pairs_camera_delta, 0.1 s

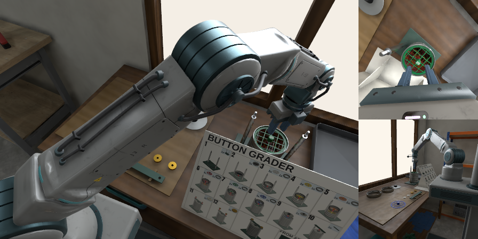R 316 30 684, -1 62 78, 96 -22 19, 36. Base. Camera 753, 2 -62 -78

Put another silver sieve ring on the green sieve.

position x=-5 y=-38 z=-41 rotation rx=+0.0 ry=-0.6 rz=-0.8 | base forward=+0 left=+0 turn_left=+0.0
